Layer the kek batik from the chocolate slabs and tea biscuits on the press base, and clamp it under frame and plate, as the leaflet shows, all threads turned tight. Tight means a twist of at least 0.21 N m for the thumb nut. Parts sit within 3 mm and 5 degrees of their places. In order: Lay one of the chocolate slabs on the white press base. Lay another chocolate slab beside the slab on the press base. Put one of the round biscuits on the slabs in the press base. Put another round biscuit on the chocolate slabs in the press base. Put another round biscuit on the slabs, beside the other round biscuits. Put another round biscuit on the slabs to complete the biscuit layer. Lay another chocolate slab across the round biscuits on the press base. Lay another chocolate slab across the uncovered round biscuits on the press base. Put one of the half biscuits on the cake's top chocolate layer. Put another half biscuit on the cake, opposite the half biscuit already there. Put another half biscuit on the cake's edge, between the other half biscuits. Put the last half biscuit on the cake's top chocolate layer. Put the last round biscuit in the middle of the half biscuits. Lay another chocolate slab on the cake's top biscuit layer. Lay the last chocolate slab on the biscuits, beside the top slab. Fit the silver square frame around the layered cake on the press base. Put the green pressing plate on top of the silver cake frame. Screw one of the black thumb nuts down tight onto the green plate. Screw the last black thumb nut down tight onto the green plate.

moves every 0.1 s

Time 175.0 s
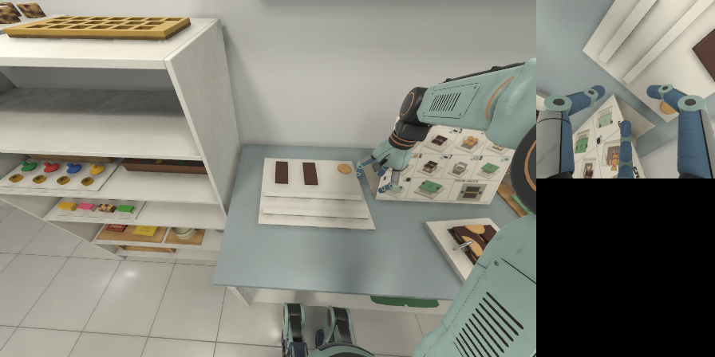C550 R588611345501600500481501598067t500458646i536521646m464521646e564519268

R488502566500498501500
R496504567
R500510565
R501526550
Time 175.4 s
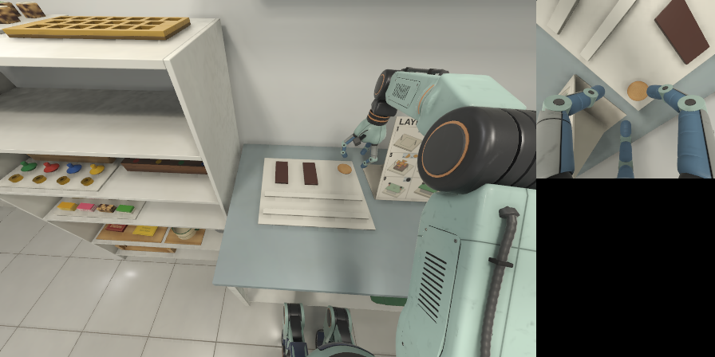C550 R585612373500600499479501598067t500458646i536521646m464521646e567538290

R501541534
R501542518
R501534506
R501519501
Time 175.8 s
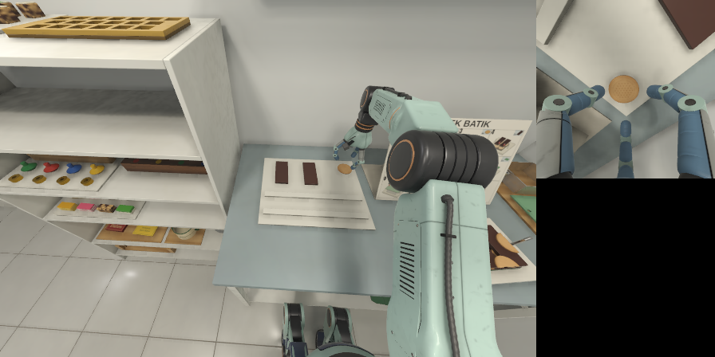C550 R585626382500600499480501598067t500458646i536521646m464521646e568551299

hold
R501501500
hold
hold
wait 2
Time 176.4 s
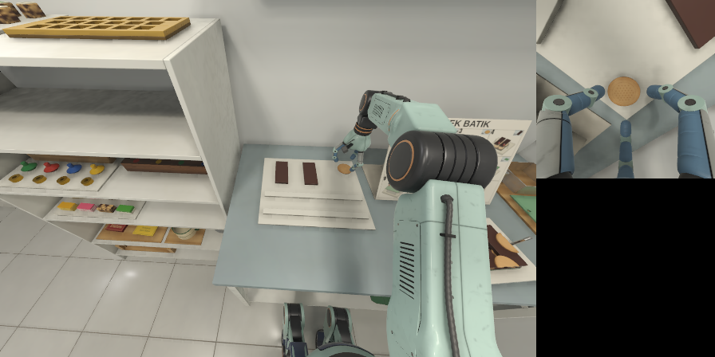C550 R585629382500600500480500598067t500458646i536521646m464521646e568551300

R501509498500499500500
R502517497500498500500
R501519498
R500515500
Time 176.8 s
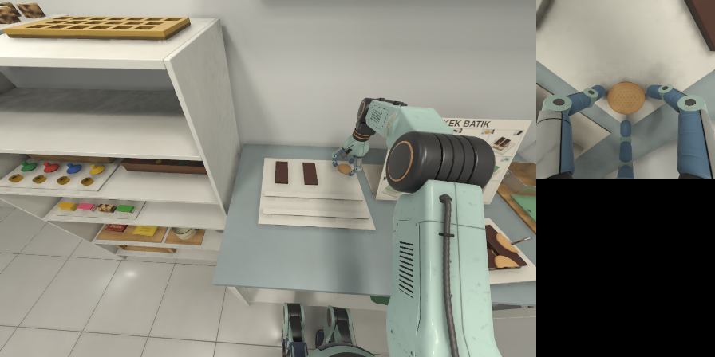C550 R585636382500600499478501598067t500458646i536521646m464521646e568552300

R500508500
R500503500
Rm499500501
hold
R500501500500499500500t500506500i495497500m504497501
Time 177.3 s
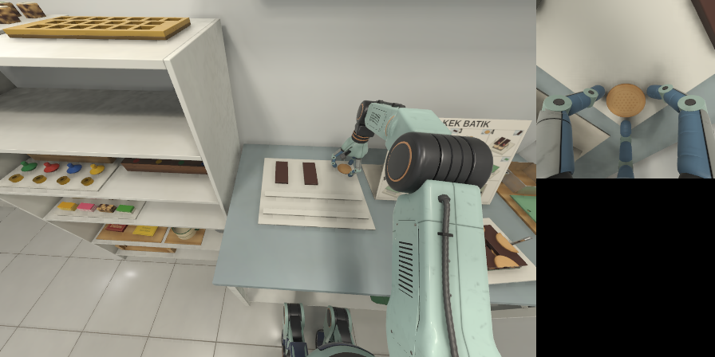C550 R585637382500600500478500598067t500458646i536521646m465521646e568552300

R500500500t500512500i490494500m510494500
R500499499t500512500i490494500m510494500
Rt500501500i499499500m501499500
Rt500502499i496497499m503498499
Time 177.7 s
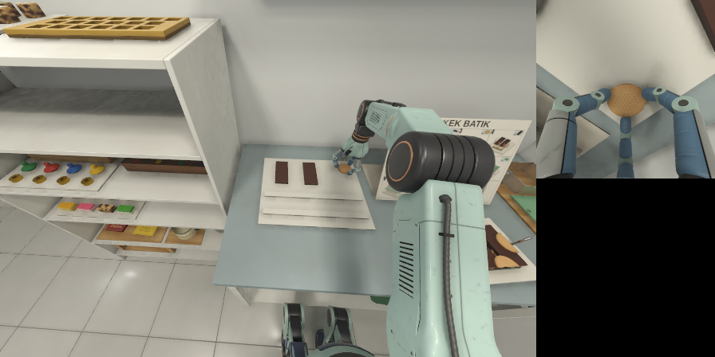C550 R585636382500600500477500597051t500468647i530517647m470517647e568552300

Rt500503498i494497498m505497498
Rt500506498i493496498m508496498
Rt500505499
Rt500504500i494497499m506497499
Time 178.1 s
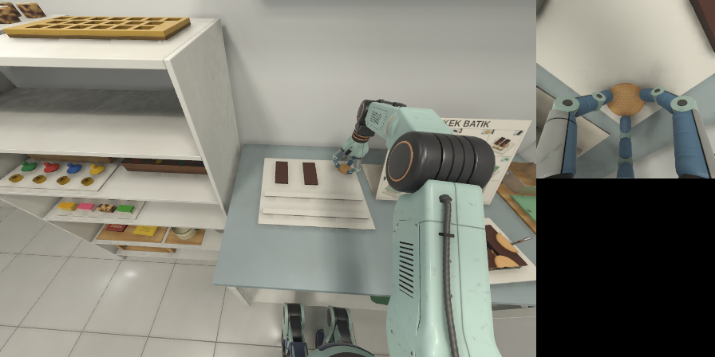C550 R585636382500600500477500597044t500472645i527515646m473515646e568552300

Rt500504499i493497498m507496498
Ri492496498
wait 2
R500501500
R500500500
R500499500
R500498500
hold
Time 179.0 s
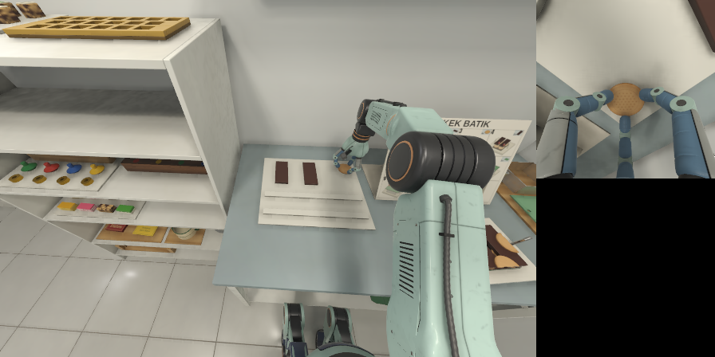C550 R585636382500600500477500597044t500472645i527515646m473515646e568551300

hold
R500499500
hold
hold
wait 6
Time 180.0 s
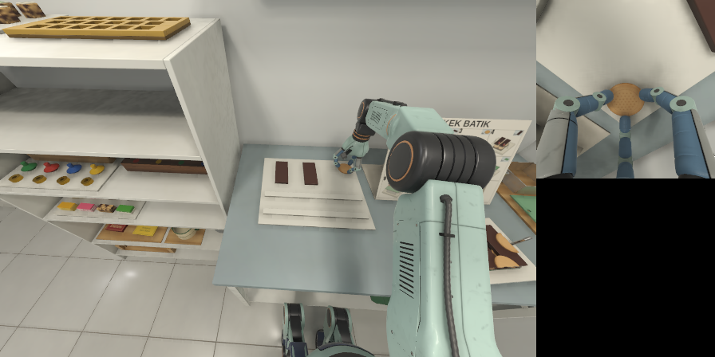C550 R585636382500600500477500597044t500472645i527515646m473515646e568551300

R500494500
R499489497500501500500
R497489488500502500500
R495492477500504500500
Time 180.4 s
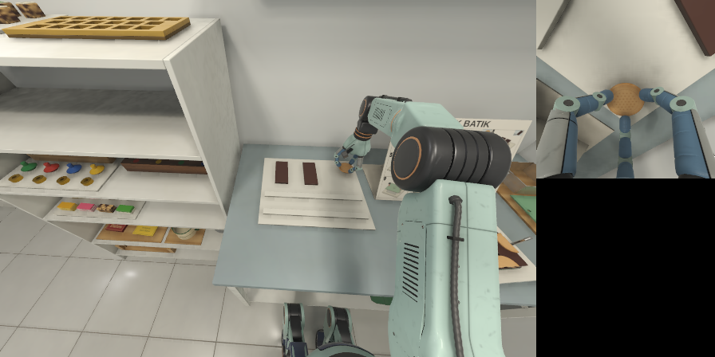C550 R585632378500600500479500598044t500472645i527515646m473515646e568548298

R493495469500506500500
R492497466500508500500
R492499465499509500500
R493500464499510500500
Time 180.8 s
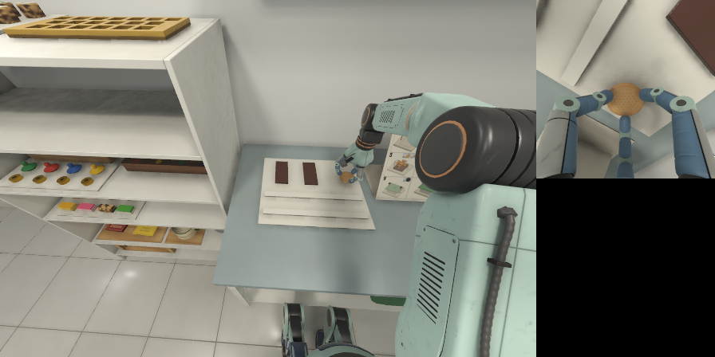C550 R581631363500600500491500600044t500472645i527515646m473515646e565535288

R493499464500510500500
R492499465500509500500
R493500467499508500500
R494500472499506500500
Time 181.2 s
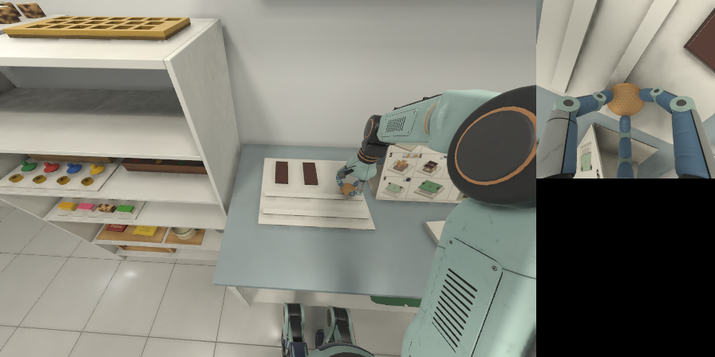C550 R578631349500600501504499600044t500472645i527515646m473515646e563525277

R496502480
R497505486499501501500
R498508493
R499507498
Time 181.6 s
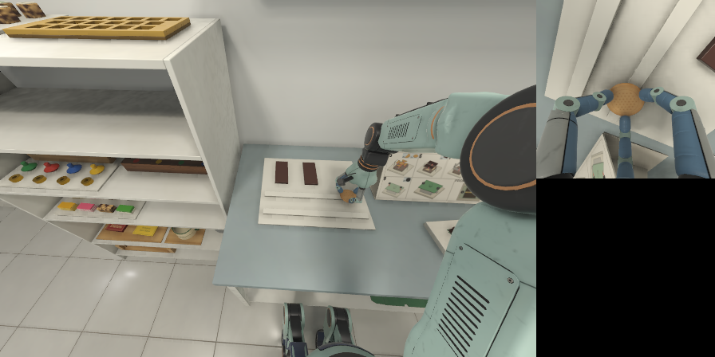C550 R577634343500600500506500600044t500472645i527515646m473515646e562522274

R500504500
hold
hold
R500501500
hold
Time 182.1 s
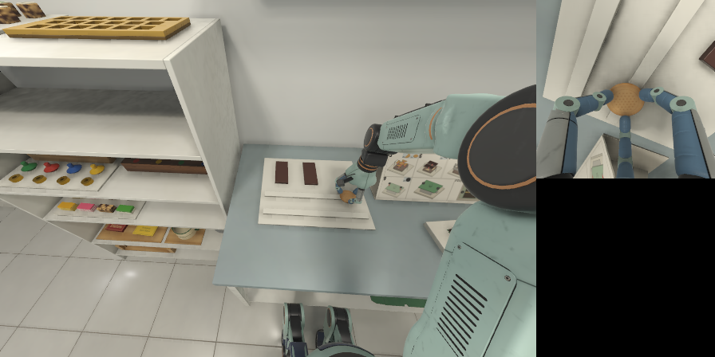C550 R577634343500600500506500600044t500472645i527515646m473515646e562523274

Rt500499500i497499499m503499499
Rt500491501i505503500m495504500
Rt500486501i510507501m490507501
Rt500488501i511507501m489507501
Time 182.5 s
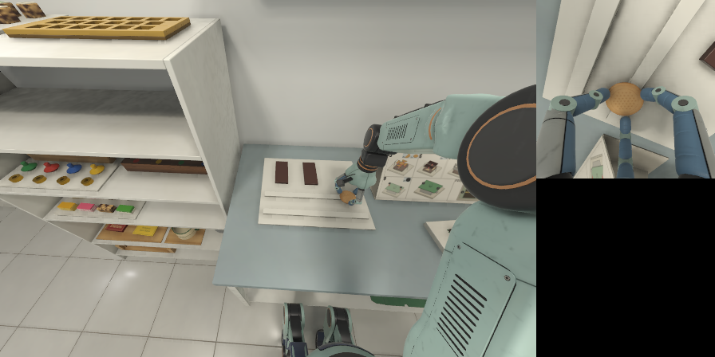C550 R577634343500600500506500600055t500463646i531517646m469518646e562523274

Rt500493500
hold
Rt500499500
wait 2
R499504499
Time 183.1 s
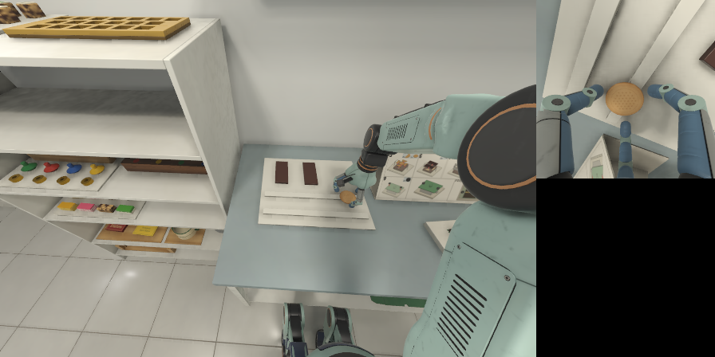C550 R577634343500600500506500600071t500457646i538522647m462522646e562523274

R499507499
R499505499
hold
R500500500
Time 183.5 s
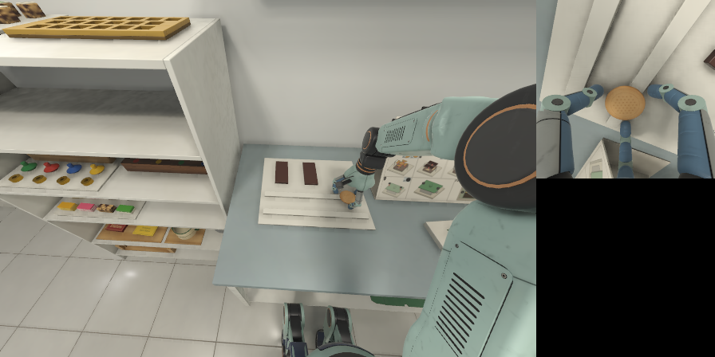C550 R576636343500600500506500600071t500457646i538522647m462522646e562523275

hold
Rt500506500i495497500m505497500
Rt500501500i498499500m502499500
R500501500t500504499i494497499m505497499
Rt500505500i496497500m504498500
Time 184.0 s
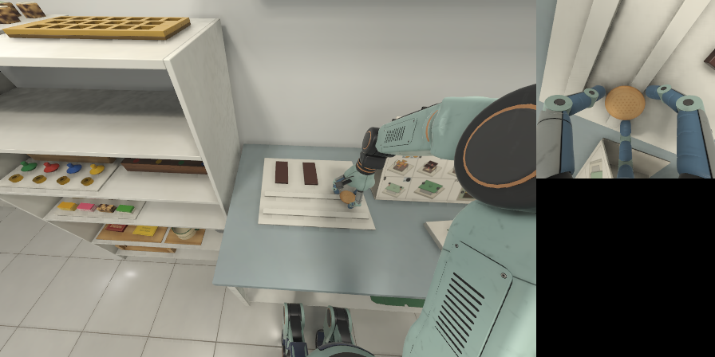C550 R577637343500600500506500600064t500460646i534520646m465520646e562523275

Rt500504500i496498500
Rt500504500i496498500m503498500
Rt500504500i496497500m504497500
Rt500501500i500499500m500499500
Rt500502500i495497499m505497499
hold
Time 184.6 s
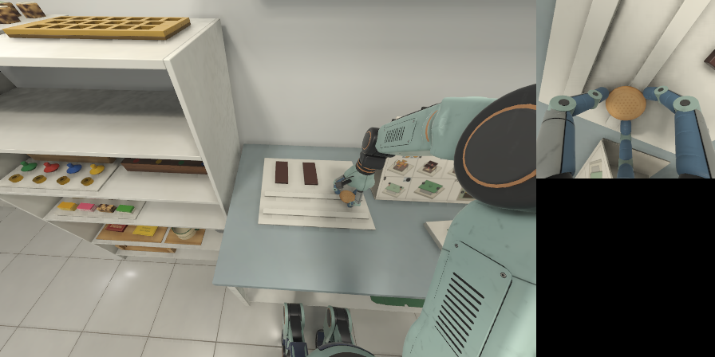C550 R577637343500600500506500600057t500464647i531519647m468519647e562523275

Rt500504499i494496498
Rm505496499
hold
hold
Rm505497499
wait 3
R500493500
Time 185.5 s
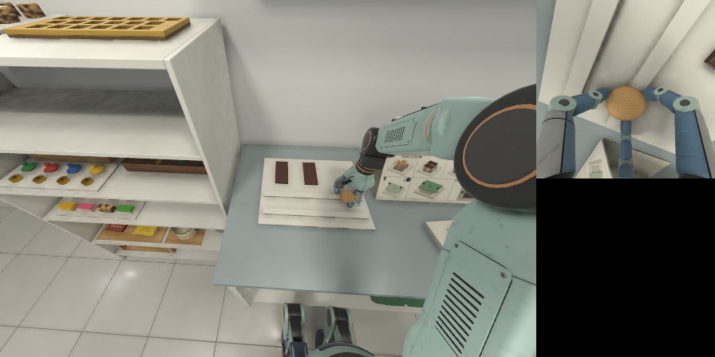C550 R577637343500600500506500600056t500465646i531518646m468519647e562523275

R500483500
R500470500
R502460499500501500500
R512453494500505500500
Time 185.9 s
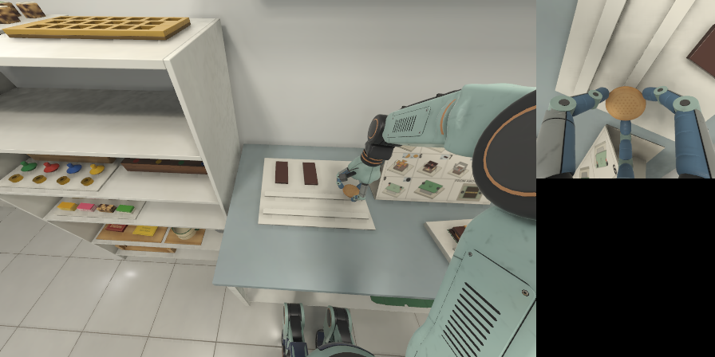C550 R577625343500600500507500600056t500465646i531518646m468519647e561519270

R524454488500509500500
R538470480500512500500
R550487475499514500500i496498499m506497499
R555497472499515500500
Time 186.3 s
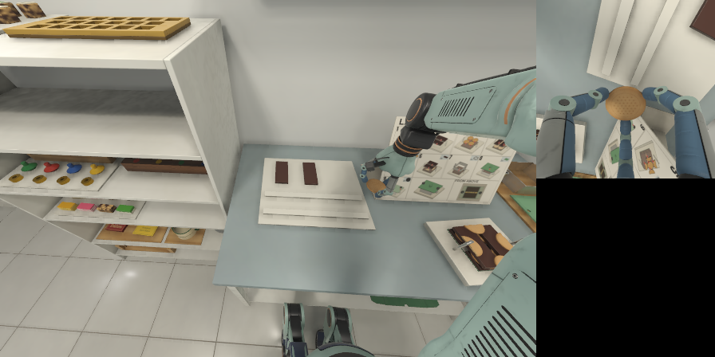C550 R592611335499600500523500597056t500465646i531518646m468519647e564515261

R556500471499516499500
R557500470500517499500
R557501470500517499500
R556501470499517499500
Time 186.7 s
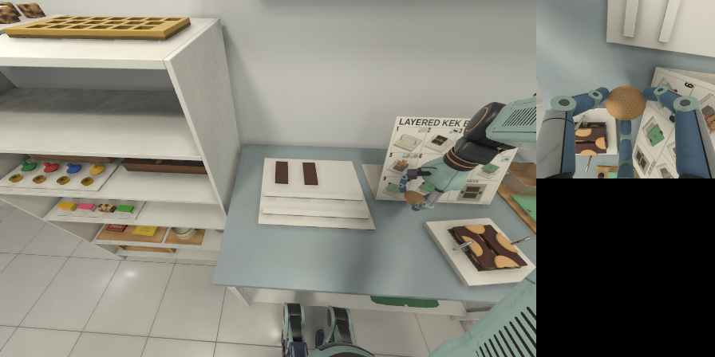C550 R613611324499600501543500590056t500465646i531518646m468519647e569515258

R557501470499517499500
R558501470499517499500
R557501471500516499500
R556501471500516499500
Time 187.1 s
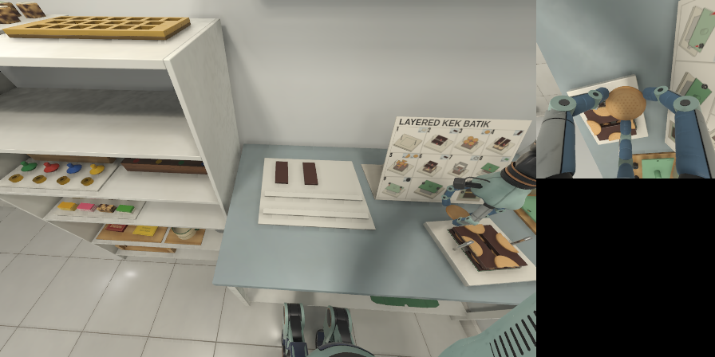C550 R641611309499600500567500574056t500465646i531518646m468519647e579517258

R555502470499515499500
R551509473499514499500
R543518477500512499500
R526524486500508500500
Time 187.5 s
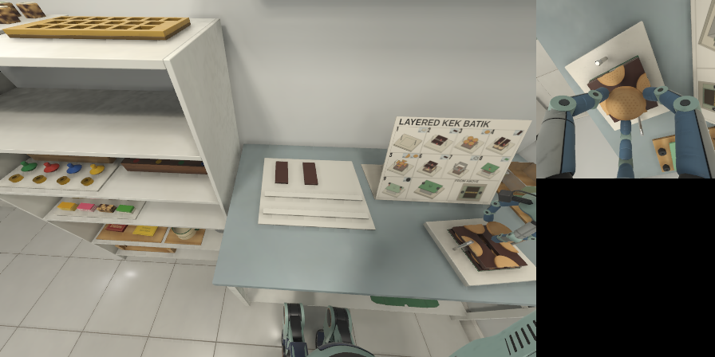C550 R662615298500600500581500559056t500465646i531518646m468519647e591522259

R511525494500504499500
R502516499
R500505500
R500501500500500500500
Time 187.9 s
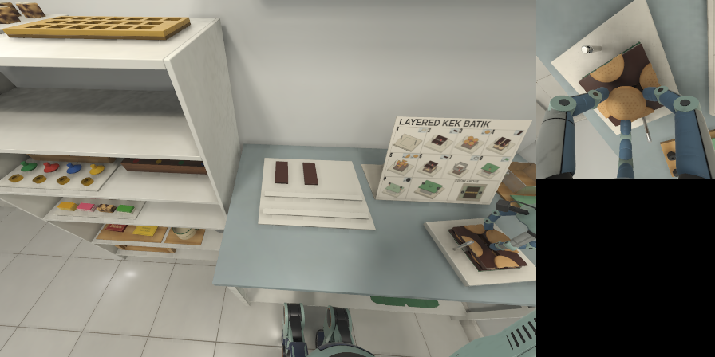C550 R665621296500600500583500556056t500465646i531518646m468519647e595524260

hold
hold
hold
hold
R501506500
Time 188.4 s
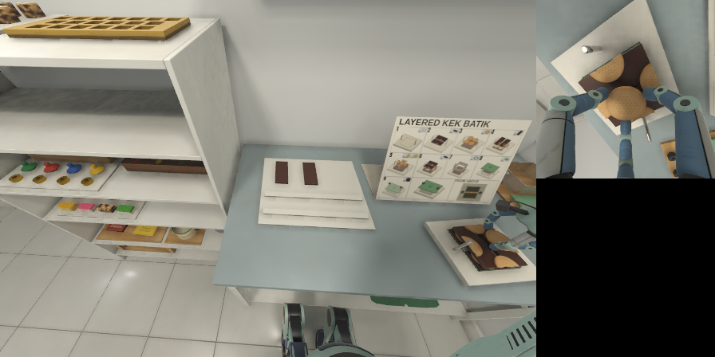C550 R665622296500600500583500556056t500465646i531518646m468519647e595525260

R501512500
R501513500
R500509499
R499505499
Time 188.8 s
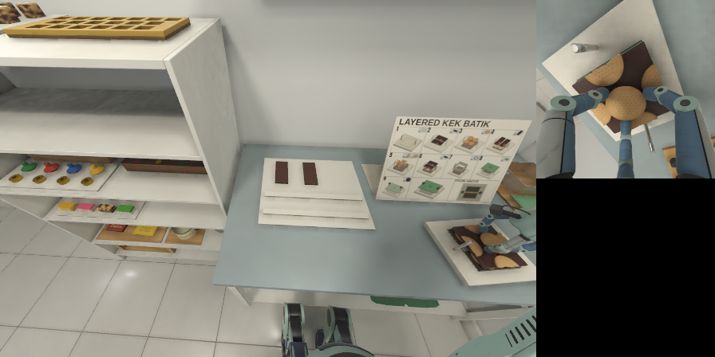C550 R665626296500600500583500556056t500465646i531518646m468519647e596526261

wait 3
Rt500502500i498499500m503499500
Rt500499500i499500500m501500500
Rt500498500i502501500m498501500
Rt500496500i504502500m496502500
Rt500496500
